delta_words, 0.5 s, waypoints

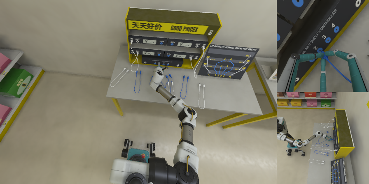R 211 910 767, 19 51 84, 8 84 -54, 5, tips 0 -3 197, 10 7 199, -10 7 199. Base. Camera 960, 0 89 46, 100 0 0

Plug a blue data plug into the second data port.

R away 3 tipaway 0 open 4t500505498i474490489m525491489 B500500500
